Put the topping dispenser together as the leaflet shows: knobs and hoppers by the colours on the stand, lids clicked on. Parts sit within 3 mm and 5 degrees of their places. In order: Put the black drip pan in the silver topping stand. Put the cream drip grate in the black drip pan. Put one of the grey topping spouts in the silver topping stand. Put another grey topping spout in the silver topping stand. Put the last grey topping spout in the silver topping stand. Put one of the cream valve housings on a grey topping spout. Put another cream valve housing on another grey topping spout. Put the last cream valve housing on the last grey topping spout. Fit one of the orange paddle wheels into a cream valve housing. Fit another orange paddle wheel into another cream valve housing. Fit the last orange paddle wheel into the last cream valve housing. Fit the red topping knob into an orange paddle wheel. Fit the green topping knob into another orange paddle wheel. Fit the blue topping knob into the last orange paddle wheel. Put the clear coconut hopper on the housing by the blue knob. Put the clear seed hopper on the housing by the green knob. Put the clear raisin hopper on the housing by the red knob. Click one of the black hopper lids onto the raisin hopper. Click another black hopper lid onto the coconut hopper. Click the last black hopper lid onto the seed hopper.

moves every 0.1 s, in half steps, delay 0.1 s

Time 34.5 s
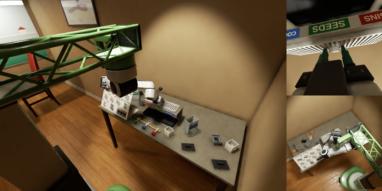C534 R528676487543571556421500561044e424607462

R500500498
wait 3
R500500500500500500477
hold
hold
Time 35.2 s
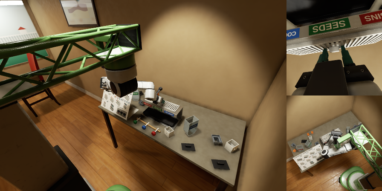C534 R529676487544570556421500561044e424607461

hold
hold
hold
hold
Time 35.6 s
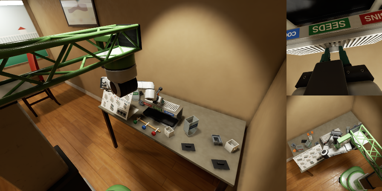C534 R529676487544570556421500561031e424607461

hold
R497492497
R491470488
R478452472e473478492
R454460442e452486470
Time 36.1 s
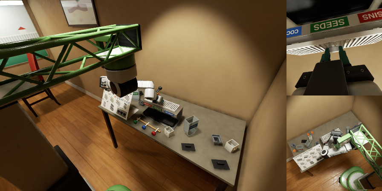C534 R526671484544571556421500561031e421605461

R429482418e430494447
R408502421500500500500e412486428
R397520441e408474419
R402550471e424476422
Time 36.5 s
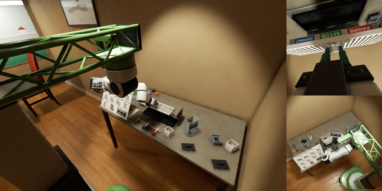C534 R508670469544570556421500561031e404601447

R423580494e451498437
R464602512e491534467
R506608526e527562498
R549588546e560570533
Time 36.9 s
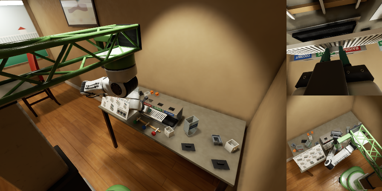C534 R500690471544570556421500561031e401607439

R575564557500500502500e578562551
R589550541e584562546
R586544520
R568530508
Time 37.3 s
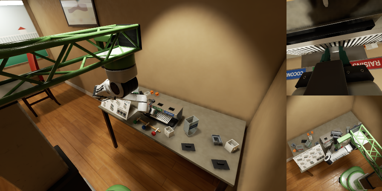C534 R517702479543571556421500561031e417620448

R546516505
R522506503
hold
hold
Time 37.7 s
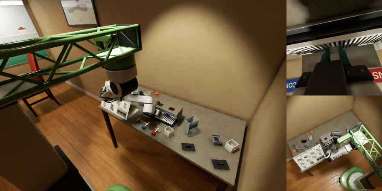C534 R523705480543571556421500561031e423624450

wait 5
R500502498500500498500
R502506499
R502510500
R500510500
